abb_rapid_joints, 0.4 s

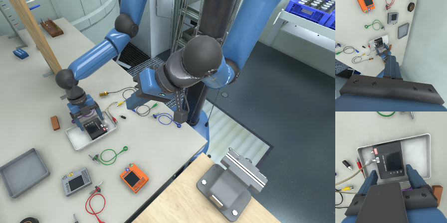R joints 2 24 58 15 -79 -80, 587 -179 32, 6 25 -97, 97 -25 0, 82. L joints 1 18 117 37 -105 -104, 560 91 349, 36 -58 -73, 70 -34 62, 0. Torso joints 831. Base. Camera 752 329 715, -50 -32 -80, -60 80 5
T_ROB_R: MoveAbsJ [2.2,24.3,57.5,14.9,-79.0,-80.5], vmax, fine, tool0;
T_ROB_R: g_MoveTo 82.4;
T_ROB_L: MoveAbsJ [0.6,18.2,117.1,37.3,-105.4,-104.1], vmax, fine, tool0;
T_ROB_L: g_MoveTo 0.0;
Set_torso [830.8];
Set_base [0.0,0.0,0.0];

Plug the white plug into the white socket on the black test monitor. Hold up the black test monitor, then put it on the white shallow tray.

T_ROB_R: MoveAbsJ [4.1,22.1,71.9,14.7,-91.2,-79.2], vmax, fine, tool0;
Set_base [-0.1,0.1,0.0];
